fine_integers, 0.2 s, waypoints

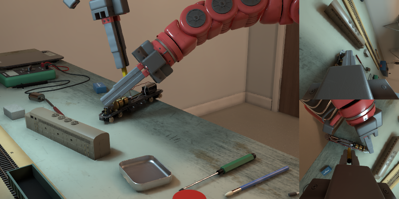R 582 -242 955, -10 22 -97, 84 54 4, 10. L 653 -186 899, 79 -22 -57, 43 -45 78, 0. Camera 991 447 1140, -54 -78 -32, -82 58 -3
58245,-24185,95541,-14084,-25819,-2230,987,65335,-18586,89924,20557,10908,8795,0

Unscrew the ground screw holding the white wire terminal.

58165,-24216,95582,-19434,-21712,-1469,54,65335,-18574,89777,20586,10931,8772,0
